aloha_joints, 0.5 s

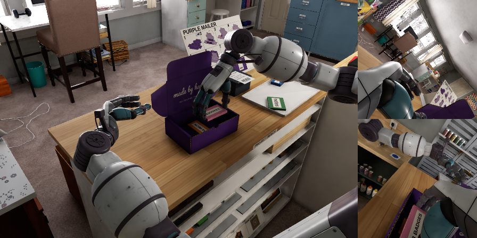R joints 60 29 -43 102 74 -83 -33, 643 -14 111, 0 0 -100, 10 100 0, 91, tips 21 1 153, 30 113 154, 6 112 154. L joints 36 27 -1 86 100 -60 25, 760 218 179, -5 -100 -5, -100 5 8, 40, tips 21 -28 153, 30 -88 154, 6 -88 154. Torso joints 532. Base. Camera 105 647 652, 61 -56 -57, -68 -74 0
[0.635, 0.465, -0.024, 1.504, 1.745, -1.046, 0.436, 0.34, 0.021, -0.028, 0.153, 0.030, -0.088, 0.154, 0.006, -0.088, 0.154, 1.043, 0.502, -0.750, 1.772, 1.295, -1.446, -0.578, 0.77, 0.021, 0.001, 0.153, 0.030, 0.113, 0.154, 0.006, 0.112, 0.154, 0.532, 0.000, 0.000, 0.000]

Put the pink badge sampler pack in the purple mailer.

[0.634, 0.465, -0.023, 1.503, 1.746, -1.047, 0.436, 0.34, 0.021, -0.028, 0.153, 0.030, -0.089, 0.154, 0.006, -0.088, 0.154, 0.969, 0.468, -0.794, 1.719, 1.208, -1.344, -0.609, 0.64, 0.020, 0.006, 0.153, 0.030, 0.110, 0.154, 0.007, 0.109, 0.154, 0.531, 0.000, 0.000, 0.000]
